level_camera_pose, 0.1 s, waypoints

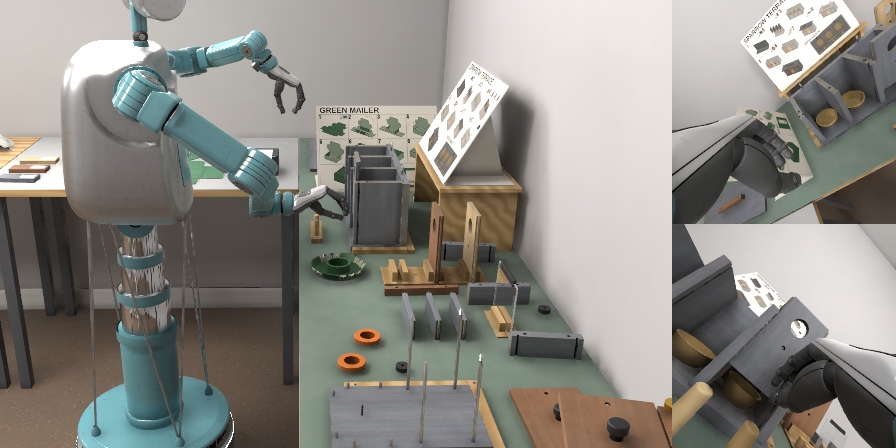R 25 697 1884, 80 61 4, 60 -80 3, 4, tips 15 38 125, 24 56 126, 6 56 125. L -139 485 2243, 0 100 0, -98 0 -20, 22, tips 15 -28 125, 21 -65 126, 4 -65 126. Base. Camera 788, 1 36 93, 100 -2 0
R506674721580561504560420503004t500500500i500500500m500500500 L465621811500600500402500480022t500500500i500500500m500500500 B500500500

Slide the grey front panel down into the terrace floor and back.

R509676720579561504561421503004 Lt500501500
